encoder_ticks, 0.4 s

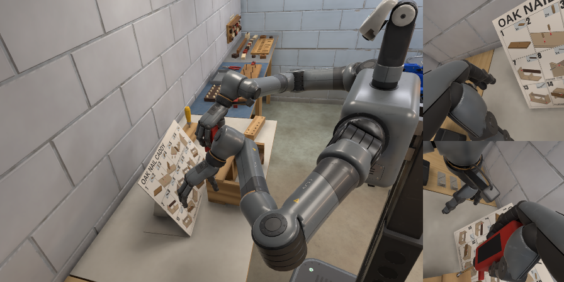R joints 69 28 -55 105 65 -65 16, 519 159 321, 4 8 -100, 36 93 9, 33, tips 1 18 121, 25 64 124, 6 72 124, -14 67 122. L joints 20 79 -34 137 37 -98 106, 483 320 230, 0 0 -100, -65 -76 0, 96, tips 16 10 123, 29 -102 125, 6 -104 124, -18 -104 121. Torso joints 774. Base. Camera 53 839 892, 47 -68 -57, -85 -52 -8
2832,2367,1417,3239,2791,1304,2228,33,1,18,121,25,64,124,6,72,124,-14,67,122,2278,2944,1663,3602,2473,930,3253,96,16,10,123,29,-102,125,6,-104,124,-18,-104,121,774,0,0,2048

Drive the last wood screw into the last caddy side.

2827,2370,1415,3249,2786,1304,2232,18,19,71,100,23,38,111,6,52,118,-13,60,120,2278,2944,1662,3602,2473,930,3253,96,17,10,122,28,-103,125,6,-104,124,-18,-104,121,774,0,0,2048
